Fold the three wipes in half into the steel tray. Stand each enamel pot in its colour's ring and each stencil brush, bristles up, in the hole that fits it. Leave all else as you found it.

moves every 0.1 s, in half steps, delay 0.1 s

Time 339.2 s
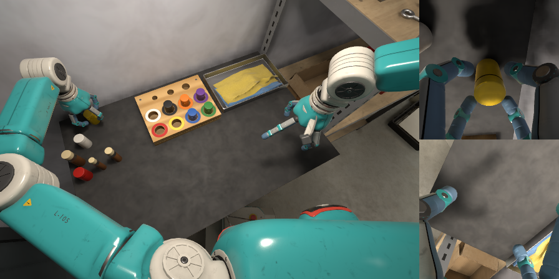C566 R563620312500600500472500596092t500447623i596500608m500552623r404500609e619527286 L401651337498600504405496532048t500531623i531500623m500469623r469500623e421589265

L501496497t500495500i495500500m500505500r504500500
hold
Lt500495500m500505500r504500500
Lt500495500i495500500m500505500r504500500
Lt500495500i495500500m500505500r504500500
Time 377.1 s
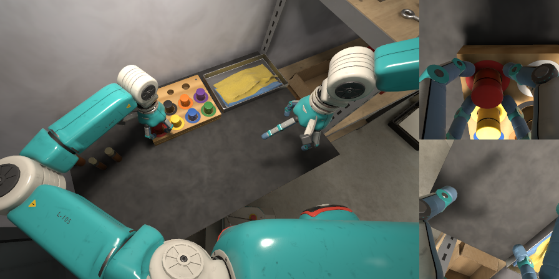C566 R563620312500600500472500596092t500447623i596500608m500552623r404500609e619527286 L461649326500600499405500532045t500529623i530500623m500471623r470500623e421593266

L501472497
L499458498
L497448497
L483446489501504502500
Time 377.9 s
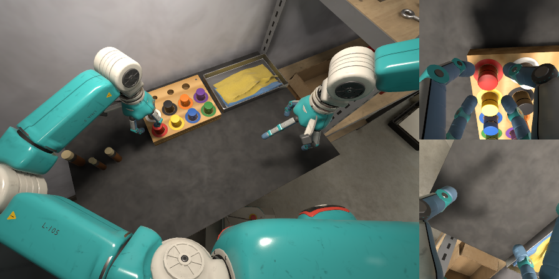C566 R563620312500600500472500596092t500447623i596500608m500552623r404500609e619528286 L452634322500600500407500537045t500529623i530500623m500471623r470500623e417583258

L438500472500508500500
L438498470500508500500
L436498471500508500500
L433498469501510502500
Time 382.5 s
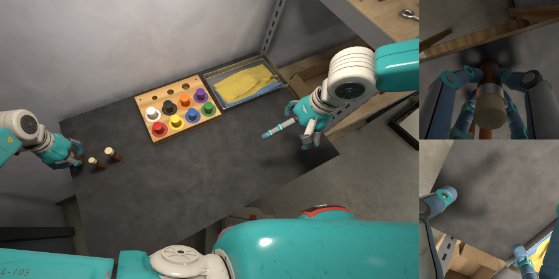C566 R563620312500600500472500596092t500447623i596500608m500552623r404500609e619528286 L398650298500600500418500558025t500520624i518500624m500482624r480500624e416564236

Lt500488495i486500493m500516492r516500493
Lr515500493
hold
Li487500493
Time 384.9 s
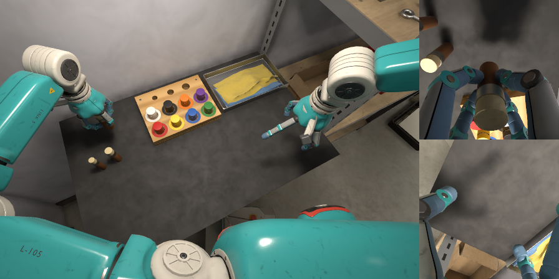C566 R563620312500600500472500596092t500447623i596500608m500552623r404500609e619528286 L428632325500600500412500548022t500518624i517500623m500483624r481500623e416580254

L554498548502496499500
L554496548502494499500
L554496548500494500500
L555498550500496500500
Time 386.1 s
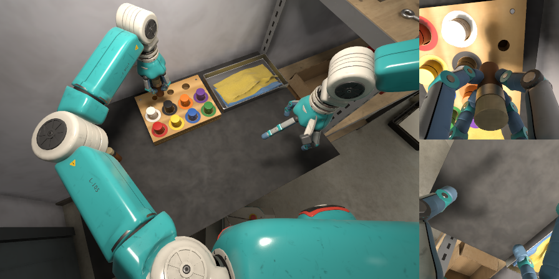C566 R563620312500600500472500596092t500447623i596500608m500552623r404500609e619528286 L463632357500600500408500539022t500518624i517500623m500483624r481500623e439591291

L547498540502494499500
L544498539
L542500538500496500500t500489495i488500494m499515493
L539504535500496500500
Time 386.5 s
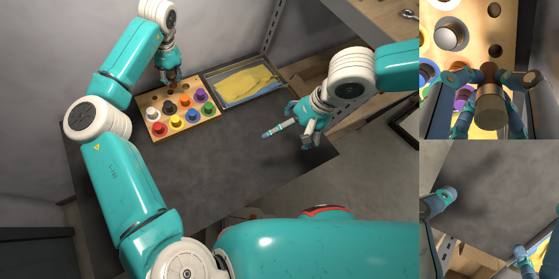C566 R563620312500600500472500596092t500447623i596500608m500552623r404500609e619528286 L473633366500600500406500535022t500518624i517500623m500483624r481500623e451591299

L532518529502496499500
L527530522502496499500
L519530516501496502500m499515494
L513522512m499515494
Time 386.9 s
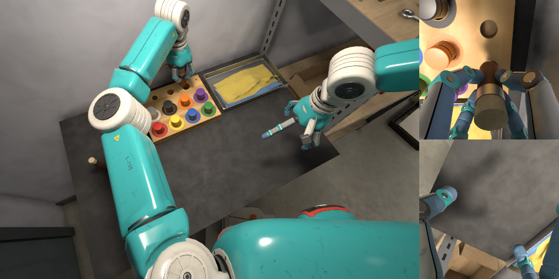C566 R563620312500600500472500596092t500447623i596500608m500552623r404500609e619528286 L479639372499600500405500532022t500518624i518500623m500483624r481500623e459593303

L508510504m499515493r515500493
hold
L499496498m499515493
Lm499515493
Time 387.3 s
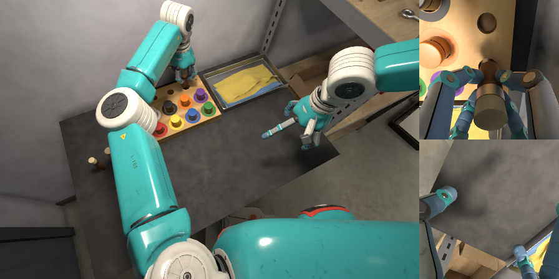C566 R563620312500600500472500596092t500447623i596500608m500552623r404500609e619528286 L480640373499600500405499532022t500518624i518500623m500483624r482500623e460593304

Lm499515493
Lm499515493
L501502497m499515493
L503506497i488500495m499515493
L503508497m499515493
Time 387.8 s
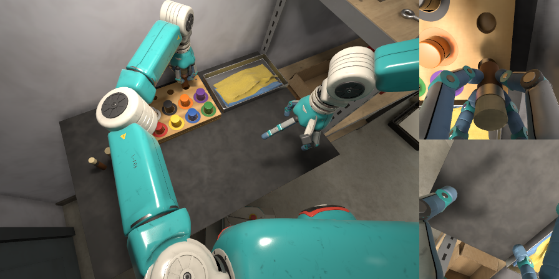C566 R563620312500600500472500596092t500447623i596500608m500552623r404500609e619528286 L480641373499600500405499532022t500518624i518500623m500483624r482500623e460594304

L503506497m499515493
L503506497m499515493
L502504499m499515493
L500502500m499515493
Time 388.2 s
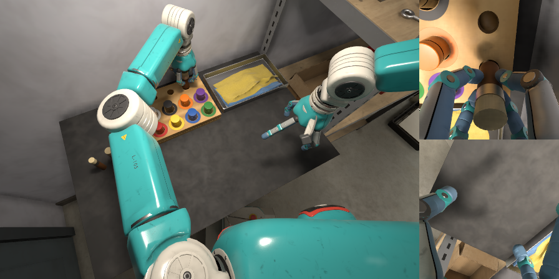C566 R563620312500600500472500596092t500447623i596500608m500552623r404500609e619528286 L481643372499600500405499532022t500518624i518500623m500483624r482500623e460595303

L499500498m499515493
L501502497m499515493
L499502498m499515493
L499502498m499515493
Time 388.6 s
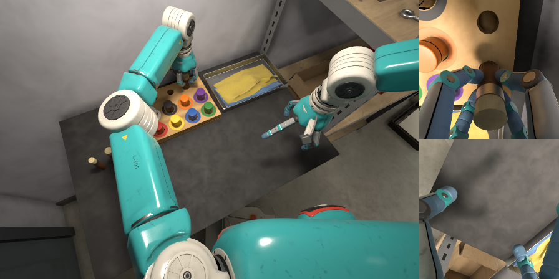C566 R563620312500600500472500596092t500447623i596500608m500552623r404500609e619528286 L481644373499600500405499533022t500518624i518500623m500483624r482500623e460595303

L499504498m499515493
L501504497m499515493
L501504497m499515493
L499504498m499515493
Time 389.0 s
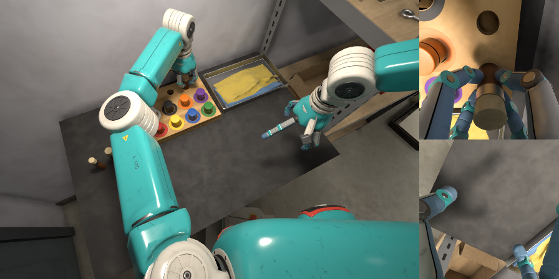C566 R563620312500600500472500596092t500447623i596500608m500552623r404500609e619528286 L481646372499600500405499533022t500518624i518500623m500483624r482500623e460596303

L499506498m499515493
L499504498m499515493
L501504497m499515493
L501504497m499515493
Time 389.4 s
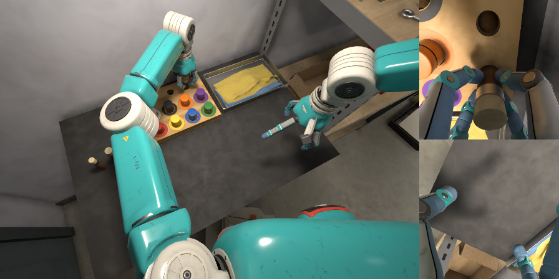C566 R563620312500600500472500596092t500447623i596500608m500552623r404500609e619528286 L481647372499600500405499533022t500518624i518500623m500483624r482500623e460597303

L499504498m499515493
L499502498m498515493
L499500498m498515493
L499502498m498515493
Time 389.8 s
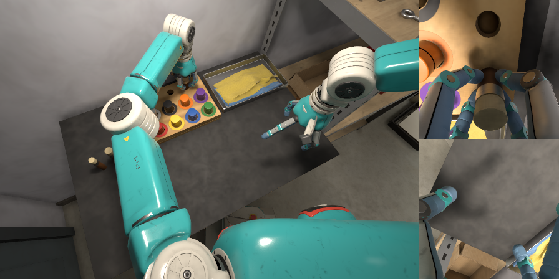C566 R563620312500600500472500596092t500447623i596500608m500552623r404500609e619528286 L481648372499600500405499533022t500518624i518500623m500483624r482500623e460597303

L500502500499498498500m498515493
L499496498500500500500m498515493
Lm498515493
L499498498500500500500m498515493
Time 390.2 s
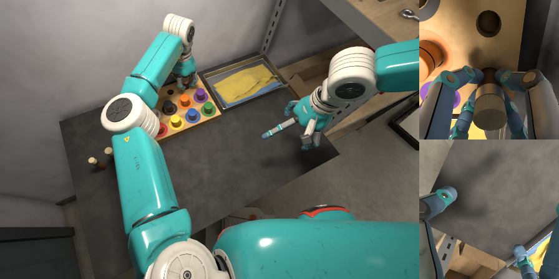C566 R563620312500600500472500596092t500447623i596500608m500552623r404500609e619528286 L481648372500600500405499533022t500518624i518500623m500483624r482500623e460597303

Lm498515493
Lm498515493
Lm498515493
Lt500493497i492500497m499510496r510500496
Lt500498499i498500499m500502499r502500499
Lt500501500i501500500m500499500r499500500
Lt500502500i502500500m500498500r498500500
Lt500503500i503500500m500497500r497500500
Lt500505500i505500500m500493500r495500500
Lt500508499i509500499m500490499r492500499
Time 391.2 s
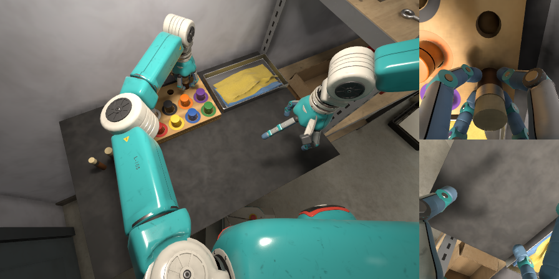C566 R563620312500600500472500596092t500447623i596500608m500552623r404500609e619528286 L481649372500600500405500532030t500522624i521500623m500479624r478500624e460597303

Lm500492499
Li505500500
Lt500501500m500498500r498500500
hold
hold
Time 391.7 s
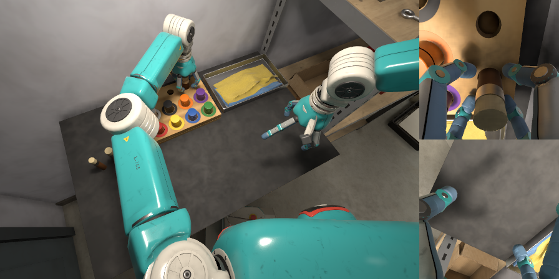C566 R563620312500600500472500596092t500447623i596500608m500552623r404500609e619528286 L481649372500600500405500532044t500529623i528500623m500471623r472500623e460597303

L502482499
L502466499
L499450498
L499444496
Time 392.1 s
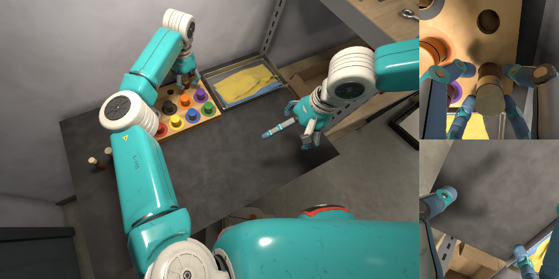C566 R563620312500600500472500596092t500447623i596500608m500552623r404500609e619528286 L481643373500600500405500532044t500529623i529500623m500471623r472500623e460594303

L498442494
L491450486500498500500
L477464466500496500500
L463480446500496500500
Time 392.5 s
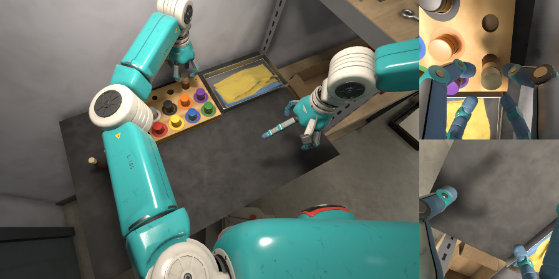C566 R563620312500600500472500596092t500447623i596500608m500552623r404500609e619528286 L478633369500600500405500531044t500529623i529500623m500471623r472500623e455590301

L456490440499496498500
L456494440
L459498441500498500500
L458498439500496500500
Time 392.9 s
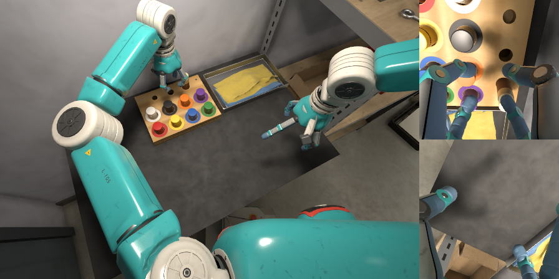C566 R563620312500600500472500596092t500447623i596500608m500552623r404500609e619528286 L469632356500600501404500529044t500529623i529500623m500471623r472500623e440591291

L455498438
L456498440498498501500
L456498440498496501500
L455498438
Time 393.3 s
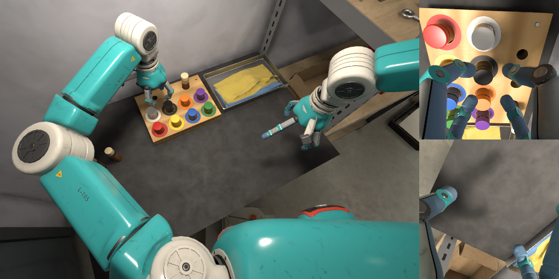C566 R563620312500600500472500596092t500447623i596500608m500552623r404500609e619528286 L459632343500600500403500526044t500529623i529500623m500471623r472500623e429590279

L455498436499496498500
L455498438
L456498440500498500500
L458498439500496500500
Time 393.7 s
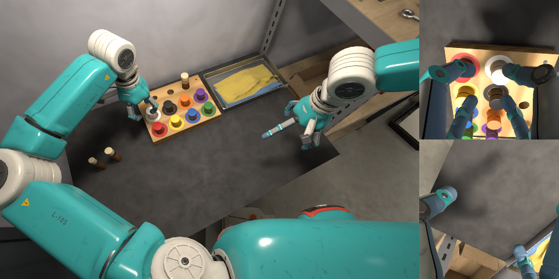C566 R563620312500600500472500596092t500447623i596500608m500552623r404500609e619528286 L449632330500600500403500524044t500529623i529500623m500471623r472500623e420586264

L458498439
L456498440500498500500
L459498443500496500500
L460500444
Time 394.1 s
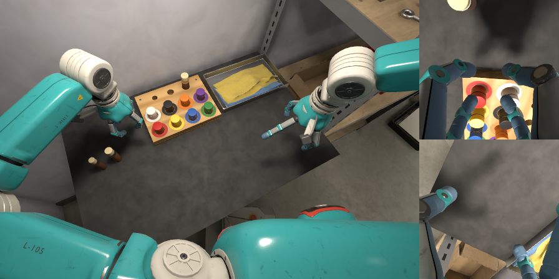C566 R563620312500600500472500596092t500447623i596500608m500552623r404500609e619528286 L439632315500600501402500521044t500529623i529500623m500471623r472500623e415575249

L461500446500498500500
L463502448500496500500
L468512454
L473522463498498501500
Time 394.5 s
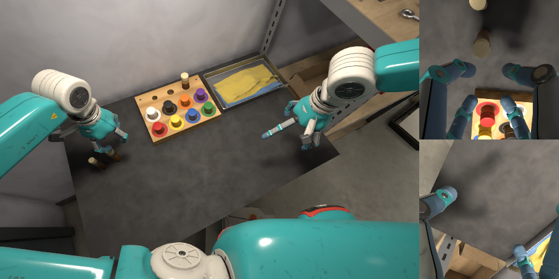C566 R563620312500600500472500596092t500447623i596500608m500552623r404500609e619528286 L432633306500600501402500520044t500529623i529500623m500471623r472500623e417561237

L481524473498498501500
L487520481500498500500
L492508490
L498500494
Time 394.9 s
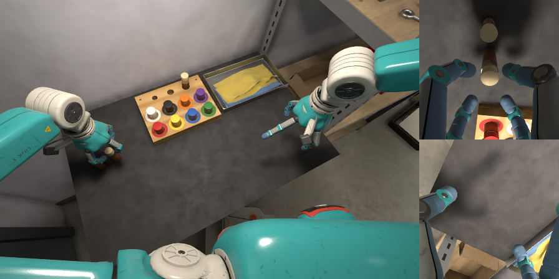C566 R563620312500600500472500596092t500447623i596500608m500552623r404500609e619528286 L429638302500600500402500518044t500529623i529500623m500471623r472500623e418558235

L499498498
hold
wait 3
L503498501
hold
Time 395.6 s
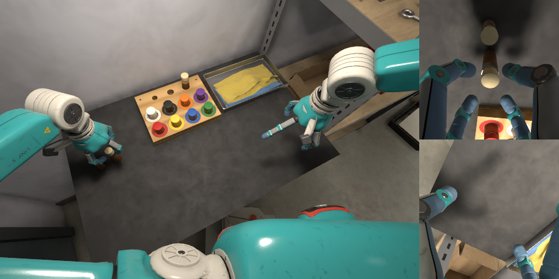C566 R563620312500600500472500596092t500447623i596500608m500552623r404500609e619528286 L429638302500600500402500518044t500529623i529500623m500471623r472500623e418558235

hold
hold
L499502498
L497506499
L497512499499500498500
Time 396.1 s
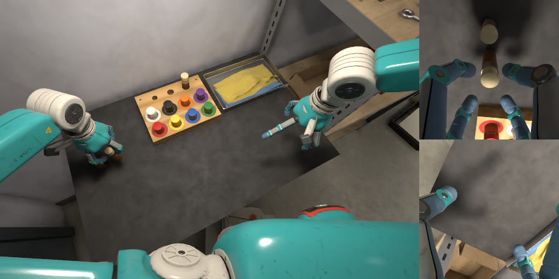C566 R563620312500600500472500596092t500447623i596500608m500552623r404500609e619528286 L429639302500600500402500518044t500529623i529500623m500471623r472500623e418559235

L497518499
L497522499
L497524499
L499524498
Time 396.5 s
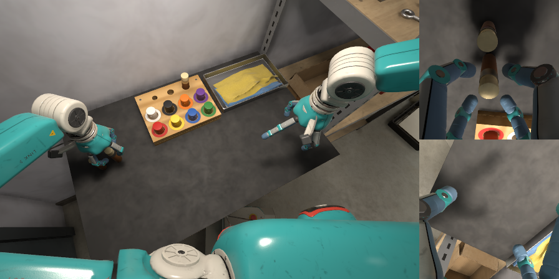C566 R563620312500600500472500596092t500447623i596500608m500552623r404500609e619528286 L428644302500600500402501519044t500529623i529500623m500471623r472500623e417562237

L501526497
L499522498
L500518500
L502514499
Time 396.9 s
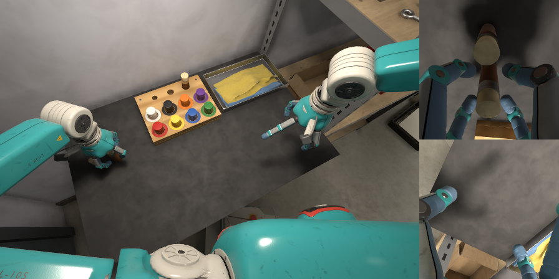C566 R563620312500600500472500596092t500447623i596500608m500552623r404500609e619528286 L428649302501600500402501519044t500529623i529500623m500471623r472500623e416565238

L499510498
hold
hold
hold
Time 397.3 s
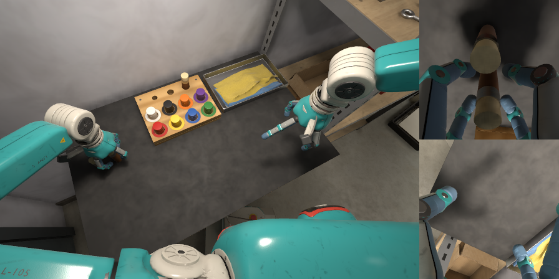C566 R563620312500600500472500596092t500447623i596500608m500552623r404500609e619528286 L428651302500600500402500519044t500529623i529500623m500471623r472500623e416566238

Lt500495500i495500500m500506500r504500500
hold
Lt500495500i495500500m500506500r504500500
Lt500495500i495500500m500506500r504500500
Lt500495500i495500500m500506500r504500500
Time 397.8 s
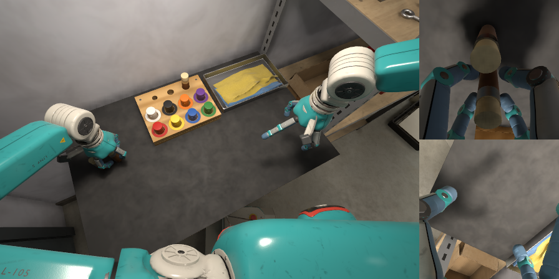C566 R563620312500600500472500596092t500447623i596500608m500552623r404500609e619528286 L428651302500600500402500519032t500523623i523500623m500477624r476500623e416566238

Lt500495500i495500500m500506500r504500500
Lt500495500i494500500m500506500r504500500
Lt500495500i494500500m500506500r504500500
Lt500495500i494500499m500506499r504500500
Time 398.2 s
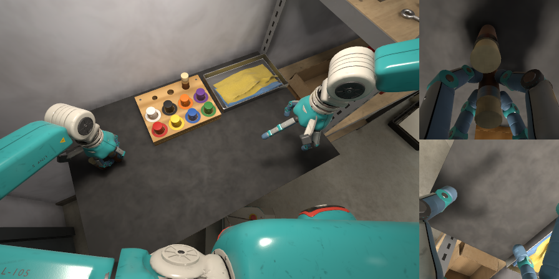C566 R563620312500600500472500596092t500447623i596500608m500552623r404500609e619528286 L428651302500600500402500519020t500517623i518500624m500483624r480500623e416566238

Lt500500499i499500499m500501499r505500500
Lt500501499r505500500
Lr505500500
Lt500495498i494500498m500507497r503500498
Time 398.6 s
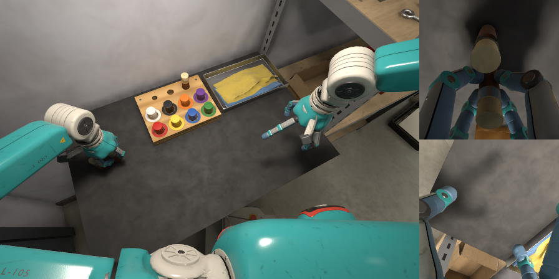C566 R563620312500600500472500596092t500447623i596500608m500552623r404500609e619528286 L428651302500600500402500519021t500518623i518500623m500483624r484500624e416566238

Lt500491497i489500495m500512495r508500495
Lt500489496i484500493m500516493r512500493
hold
hold
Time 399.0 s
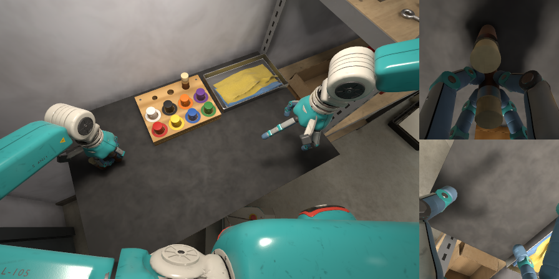C566 R563620312500600500472500596092t500447623i596500608m500552623r404500609e619528286 L428651302500600500402500519017t500516623i516500623m500485623r485500622e416566238

hold
L502486499i486500493
L502472499
L499458498
L499448498
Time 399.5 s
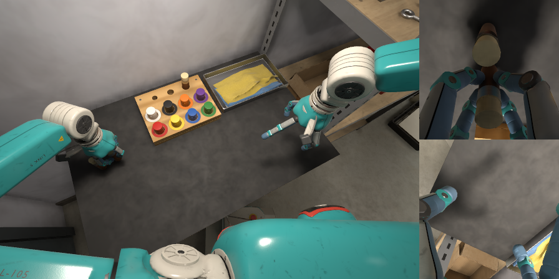C566 R563620312500600500472500596092t500447623i596500608m500552623r404500609e619528286 L428646302500600500402500518017t500516623i516500623m500485623r485500622e417563237

L501440504
L507438512500502500500
L517448528
L526464541500504500500
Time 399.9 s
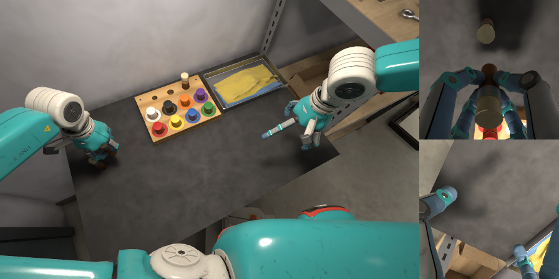C566 R563620312500600500472500596092t500447623i596500608m500552623r404500609e619528286 L429635304500600500402500519017t500516623i516500623m500485623r485500622e417561237

L530480551500504500500
L532492552500504500500
L536498555500504500500t500490495m499515492r511500495
L537498559501504502500
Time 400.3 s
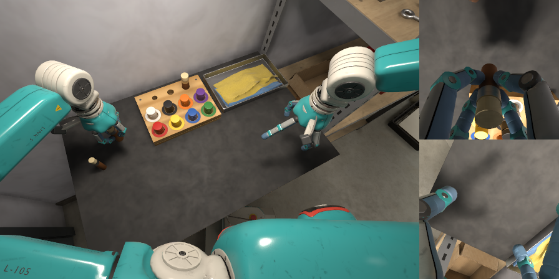C566 R563620312500600500472500596092t500447623i596500608m500552623r404500609e619528286 L437632317501600499403501522017t500516623i516500623m500485623r485500622e415576248

L538498561503504501500
L538498563502504499500
L538496563500504500500m499515492
L541496564m499515492r510500495
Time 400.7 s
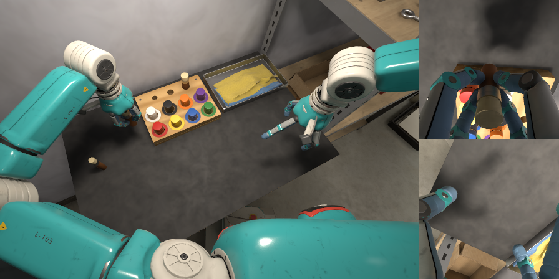C566 R563620312500600500472500596092t500447623i596500608m500552623r404500609e619528286 L444632329501600500403501525017t500516623i516500623m500485623r485500623e420587264

L541498564501504502500m499515492
L539498564m498515492
L538498563502504499500m498515492
L538498561502504499500m498515493
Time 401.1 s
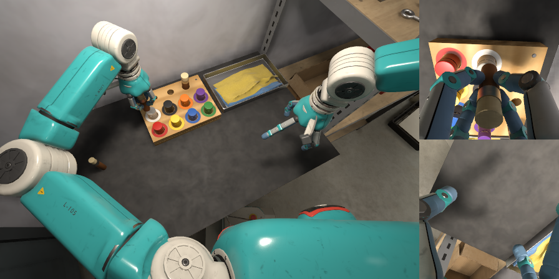C566 R563620312500600500472500596092t500447623i596500608m500552623r404500609e619528286 L453632343500600500404500527017t500516623i516500623m500485623r485500623e429592279

L536498557500504500500m498515493
L535498553m498515493
L532500550503504501500m498515492
L528504545m498515492r510499496
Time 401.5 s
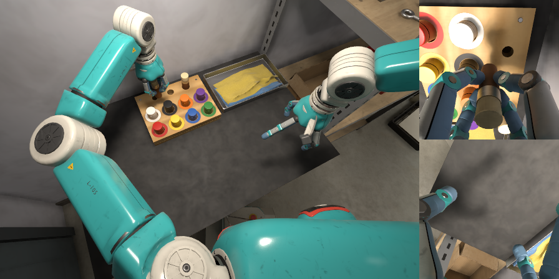C566 R563620312500600500472500596092t500447623i596500608m500552623r404500609e619528286 L461633356500600499405500530017t500516623i516500623m500485623r485500623e439592290

L523518538502502499500m498515492
L520532531500502500500t500489495m498515492
L514530520m498515492
L509520514m498515492r510499495
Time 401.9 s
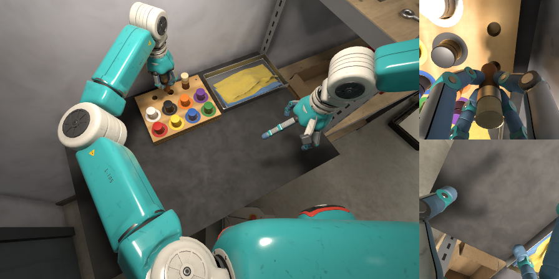C566 R563620312500600500472500596092t500447623i596500608m500552623r404500609e619528286 L466638364500600499405500532017t500516623i516500623m500485623r484500623e447594296

L505510507502502499500i486499493m498515492r510499495
Li486499493m498515492r510499495
Li486499493m498515492
Li486499493m498515492r510499496
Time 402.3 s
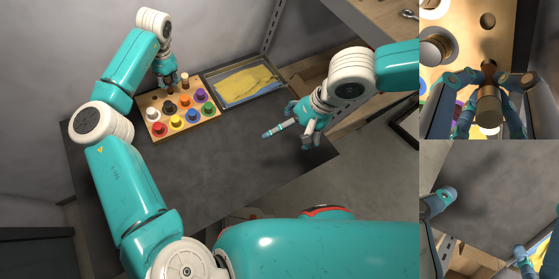C566 R563620312500600500472500596092t500447623i596500608m500552623r404500609e619528286 L467640366500600500405500533017t500516623i516500623m500485623r485500623e448595296

Li486499493m498515492r510499496
Li486499493m497515492r510499496
Li486499493m497515492r510499495
L500496496i486499493m497515492r510499495
Li486499493m497515492r510499495
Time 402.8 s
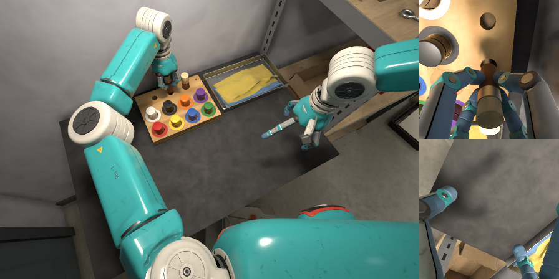C566 R563620312500600500472500596092t500447623i596500608m500552623r404500609e619528286 L467640365500600500405500533017t500516623i516500623m500485623r485500623e447595296

L499496498i486499493m497515492r510499495
Li486499493m497515492r510499495
Li486499493m497515492r510499495
L499498498i486499493m497515492r510499495
L500502500i486499493m497515492r510499495
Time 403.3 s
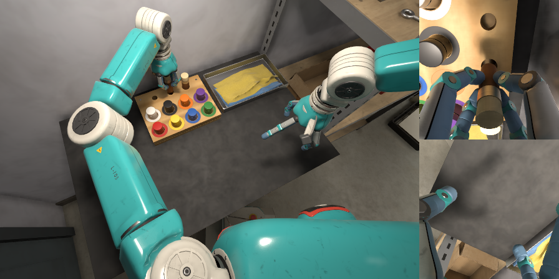C566 R563620312500600500472500596092t500447623i596500608m500552623r404500609e619528286 L467640365500600500405500533017t500516623i516500623m500485623r485500623e447595296

L500506500t499489494i486499493m497515492r510499495
L499508498i486499493m497515492r510499495
L499506498i486499493m497515492r510499495
L501504497i486499493m497516492r510499495
